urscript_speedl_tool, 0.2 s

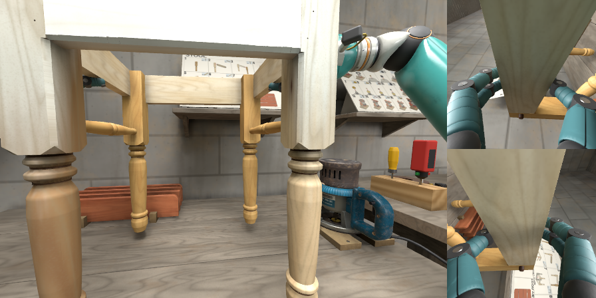R 115 -158 379, -97 2 23, -2 -100 1, 63, tips 0 -46 145, 12 33 146, -12 34 146. L -253 -155 336, 86 0 50, 2 100 -2, 64, tips 0 47 145, 12 -34 146, -12 -34 146. Base. Head -9 4. Camera 999, 0 8 100, 100 0 0

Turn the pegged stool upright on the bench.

speedl(in_tool([0.000, 0.000, 0.000, 0.00, 0.00, 0.00]), a=5) # right
rq_move(159) # right
set_thumb([0.000, 0.000, 0.000]) # right
set_index([0.000, 0.000, 0.000]) # right
set_middle([0.000, 0.000, 0.000]) # right
speedl(in_tool([0.000, 0.000, 0.000, 0.00, 0.00, 0.00]), a=5) # left
rq_move(157) # left
set_thumb([0.000, 0.000, 0.000]) # left
set_index([0.000, 0.000, 0.000]) # left
set_middle([0.000, 0.000, 0.000]) # left
set_base([-0.005, -0.024, 0.00])
set_head([0.00, 0.00])
